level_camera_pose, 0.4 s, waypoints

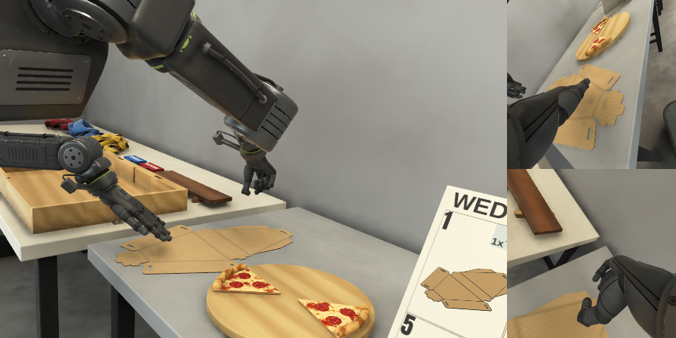R 18 308 1087, -9 99 -11, 50 14 85, 19, tips 13 17 90, 14 62 91, 5 37 63, -8 34 56, -18 33 50. L -239 368 889, 0 100 -1, -100 0 4, 23, tips 46 -87 63, 22 -119 83, 4 -126 89, -14 -119 86, -34 -104 71. Base. Camera 1190, 1 21 98, 100 -7 0
R504577522491599489550514585019t500500500i500500500m500500500r500500500l500500500 L440592472500600499400500504023t500500500i500500500m500500500r500500500l500500500 B500500500

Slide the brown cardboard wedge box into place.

R504583522492599490550513586020t500499500m500500499r500500501l499500500 L440601473501600499400501504023i500498497m500497496r500497496l500499499
